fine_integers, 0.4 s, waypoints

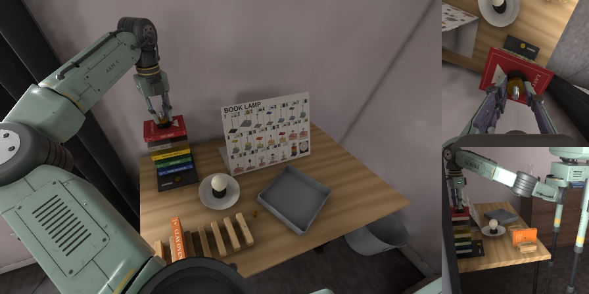R 781 -2 281, 0 0 -100, -34 94 0, 31. Base. Head -20 44. Camera 233 -27 623, 68 -24 -70, -33 -94 0
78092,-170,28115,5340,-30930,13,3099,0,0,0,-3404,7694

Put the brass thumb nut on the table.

78091,-158,28200,18443,-25402,38,2570,-11,7,0,-3403,7683
